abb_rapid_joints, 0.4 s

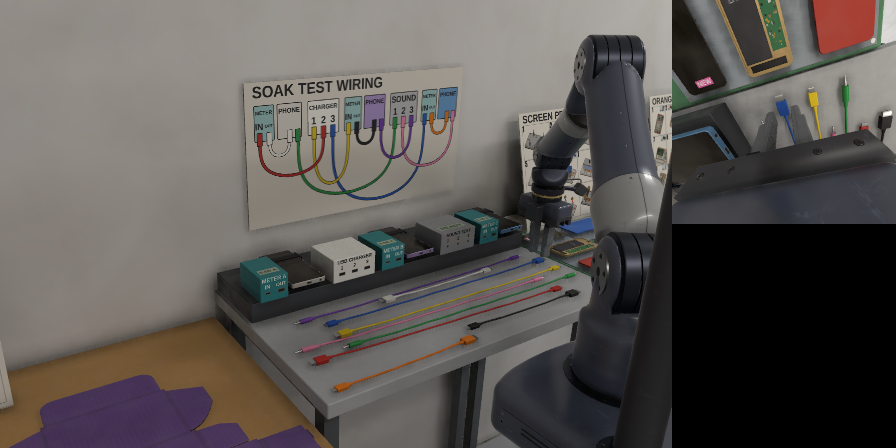R joints 37 51 73 0 55 53, 481 -316 34, 1 0 -100, -100 1 -1, 23. Torso joints 524. Base. Camera -379 798 591, 78 -51 -35, -54 -84 1
MoveAbsJ [37.1,50.9,73.4,0.4,55.4,53.3], vmax, fine, tool0;
g_MoveTo 22.7;
Set_torso [523.6];
Set_base [0.0,0.0,0.0];

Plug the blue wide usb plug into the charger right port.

MoveAbsJ [37.1,53.0,74.0,0.4,52.8,53.7], vmax, fine, tool0;
Set_base [0.1,0.0,0.0];
